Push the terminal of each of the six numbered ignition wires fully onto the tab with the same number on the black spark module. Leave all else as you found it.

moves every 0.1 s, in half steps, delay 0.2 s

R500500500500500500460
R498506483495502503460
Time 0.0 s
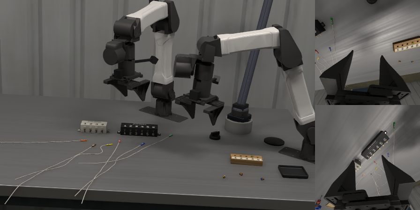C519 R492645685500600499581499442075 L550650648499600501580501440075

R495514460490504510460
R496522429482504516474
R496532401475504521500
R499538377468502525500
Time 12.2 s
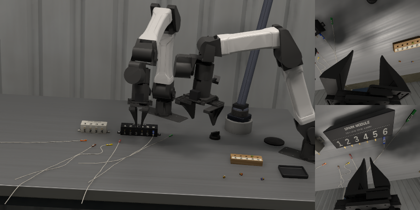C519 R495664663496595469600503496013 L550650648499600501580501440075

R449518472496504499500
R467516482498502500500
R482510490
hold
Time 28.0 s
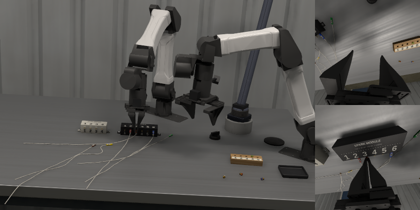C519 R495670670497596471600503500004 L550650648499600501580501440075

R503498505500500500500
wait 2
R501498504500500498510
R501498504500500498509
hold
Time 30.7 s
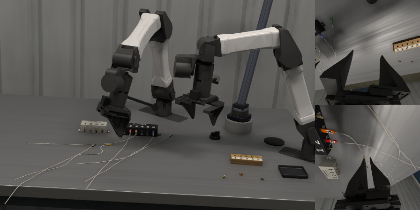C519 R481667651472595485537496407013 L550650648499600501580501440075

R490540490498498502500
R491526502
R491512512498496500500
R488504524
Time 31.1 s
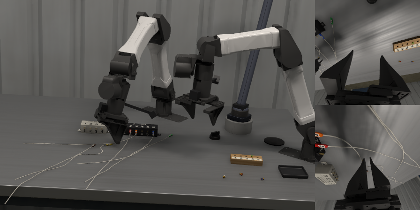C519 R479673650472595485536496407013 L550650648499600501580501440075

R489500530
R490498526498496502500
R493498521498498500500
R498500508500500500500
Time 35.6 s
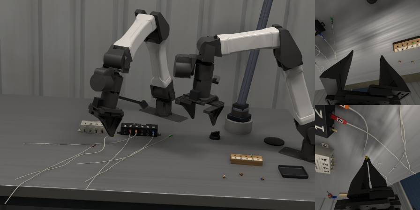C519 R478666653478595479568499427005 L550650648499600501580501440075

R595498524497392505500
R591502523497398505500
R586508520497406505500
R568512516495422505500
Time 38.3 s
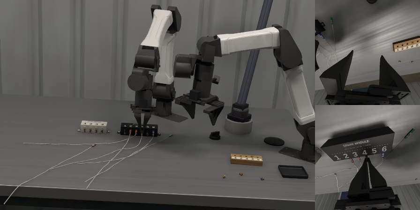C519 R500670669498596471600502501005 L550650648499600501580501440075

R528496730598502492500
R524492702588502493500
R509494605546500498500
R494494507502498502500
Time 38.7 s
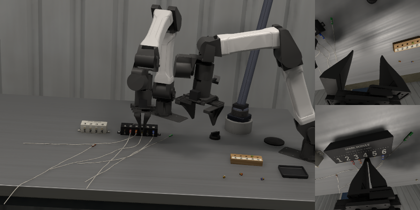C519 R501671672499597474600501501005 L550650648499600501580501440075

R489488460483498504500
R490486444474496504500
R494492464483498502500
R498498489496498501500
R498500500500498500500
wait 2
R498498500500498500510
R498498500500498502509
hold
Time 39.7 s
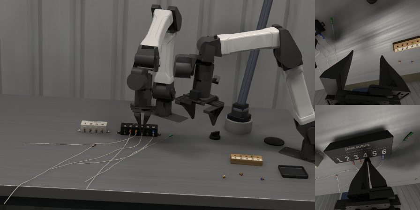C519 R500670670498595470600502501015 L550650648499600501580501440075

hold
R500498502
R502486511506500499500
R499474514511502498500
R482464500509510498500
R459464480506520499500
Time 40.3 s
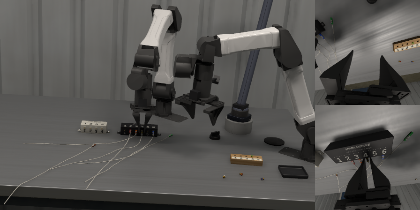C519 R500670670498595470600502501014 L550650648499600501580501440075

R433474460502530500500
R412482445500538502500
R394494441500544502500
R386502443500546500500
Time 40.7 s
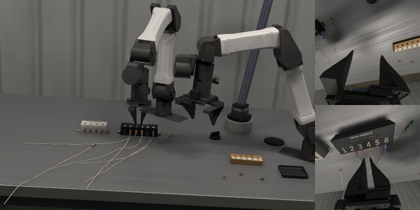C519 R494664666496596471600502493014 L550650648499600501580501440075

R386508449502546500500
R394510453502544498500
R405512458502540498500
R417516460502534500500
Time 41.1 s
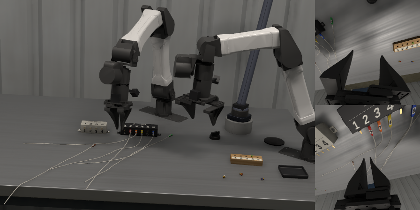C519 R477664656490595471596502472014 L550650648499600501580501440075

R430518466500528500500
R442520468498522502500
R458518476498514502500
R473516484500506502500
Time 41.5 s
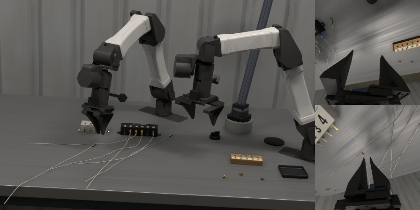C519 R465665650485595472591502459014 L550650648499600501580501440075

hold
R489506493500500502500
hold
hold
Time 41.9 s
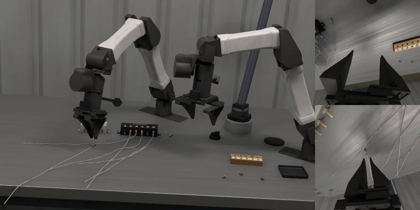C519 R460668647484595473589502454014 L550650648499600501580501440075

R492510492498498502500
R490520490495498503500
R492530492
R495534495496498501500
R497532497
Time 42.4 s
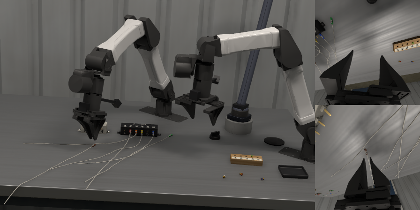C519 R459669646484595472589502454014 L550650648499600501580501440075

R497528495498498500500
R500522498
R500518498500498498500
R502512500
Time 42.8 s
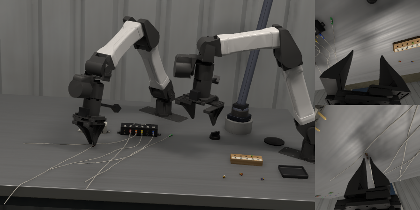C519 R459674647484595472589502454014 L550650648499600501580501440075

hold
hold
R502510500500498498486
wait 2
R504510499
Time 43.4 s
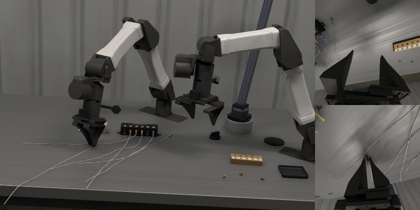C519 R459675647484595472589502454005 L550650648499600501580501440075

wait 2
R512490511505494495500
R520470519510488494500
R532450524508474494500
R543438526505460497500
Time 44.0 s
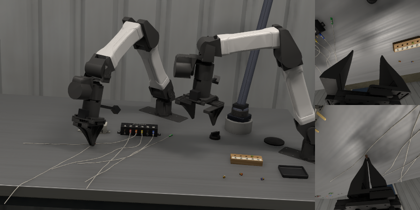C519 R459674647484595473589502455004 L550650648499600501580501440075

R565444529498450502500
R587462532492442506500
R605480542495442505500
R607494545495446505500
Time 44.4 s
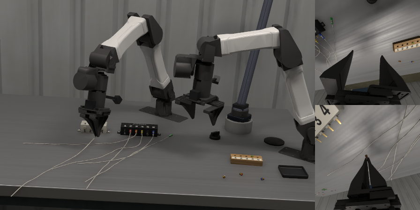C519 R465666650488595471595503468004 L550650648499600501580501440075

R590502535493454505500
R569510528493462503500
R542518524493470503500
R517524522
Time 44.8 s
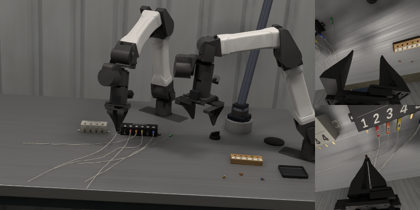C519 R483665659495595469600504495004 L550650648499600501580501440075

R503522523498488502500
R497516524500496500500
R494506515
R498502510
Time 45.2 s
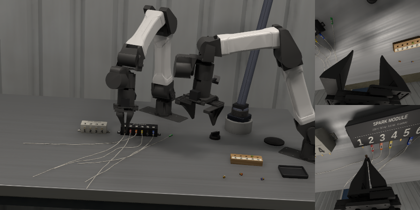C519 R485669664497595469600504501004 L550650648499600501580501440075

hold
hold
R499498496
R499498496
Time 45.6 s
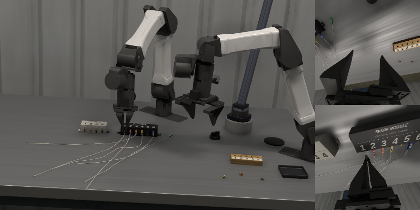C519 R485669666497595470600503501004 L550650648499600501580501440075

R500498502498496500500
R501498506
R502498511
R501498515
R503502521505500497500
R506504528509500498500
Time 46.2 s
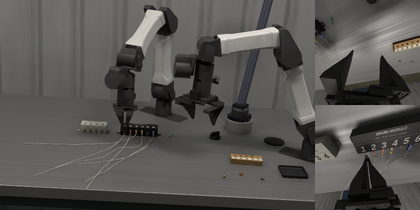C519 R485669667497595470600503501004 L550650648499600501580501440075

R507504524
R507504522509500498500
hold
hold
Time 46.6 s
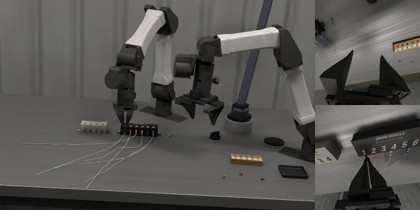C519 R485670669497596471600503501004 L550650648499600501580501440075

R499502487502502500500
R496502464498504502500
R492502453495502503500
R490502453491500504500
R493500476
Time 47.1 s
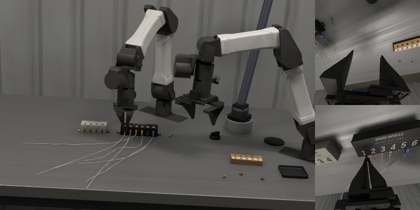C519 R485670668498596472600503501004 L550650648499600501580501440075

R498498502494498501500
R501498513
hold
hold
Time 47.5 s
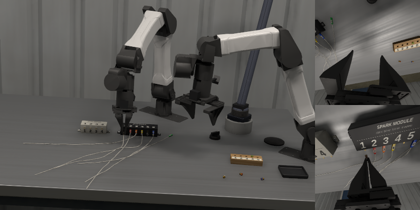C519 R484670665497595469600504501004 L550650648499600501580501440075

hold
R502498509502496500500
R502498517504496499500
R502496519
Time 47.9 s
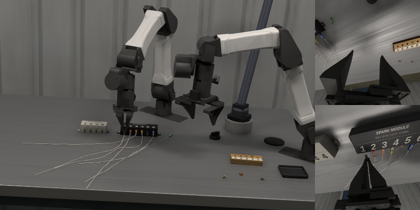C519 R485670666497595469600503501004 L550650648499600501580501440075

R501498521504498499500
R504500528506500499500
R508504535511500498500
R508502535513500497500
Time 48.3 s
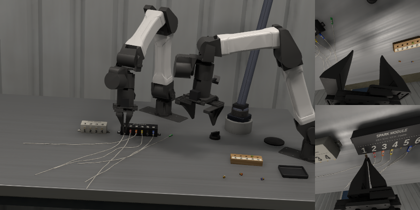C519 R485670668497595470600504502004 L550650648499600501580501440075

hold
hold
R518502592541504493500
R529502650566506490500
R541496696585506487500
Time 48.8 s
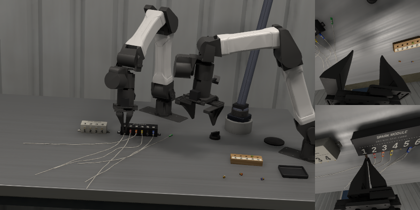C519 R485670669497595470600503501004 L550650648499600501580501440075

R550490731600506486500
R551488733602504484500
R549488708591504486500
R527494617551502493500
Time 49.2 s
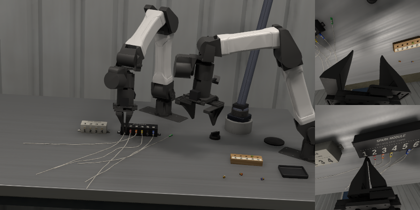C519 R485670672498596473600503500004 L550650648499600501580501440075

R502494519508500500500
R494488472487496503500
R491486451476496505500
R497492469485496503500
R501498494496498501500
R501500504502500500500
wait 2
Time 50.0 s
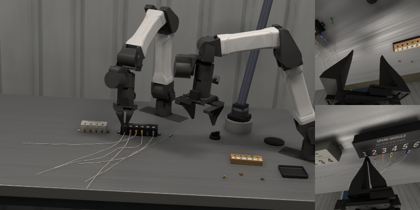C519 R485670669497595469600504501004 L550650648499600501580501440075

R501498504502500500510 L509500488499504504500
R503496507502500498509 L518500473499508506500
R507484514507504497500 L537498465499506506500
R516470520511510496500 L545496463500502502500
R533462516507530495500 L537496474
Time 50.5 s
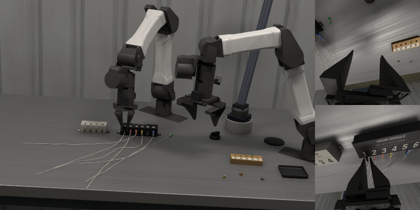C519 R485670670497595470600503501013 L553650645499600500580501440075

R553462512503552497500
R582472517499572496500 L508498492
R604484522495584497500
R620496530495588495500
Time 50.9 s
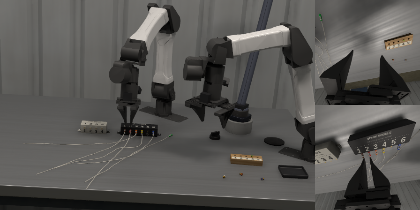C519 R491664670494595470599502489013 L558649642499600501580501440075

R626506531495584495500
R619510527495574495500
R606514520495564497500
R588518510495550497500
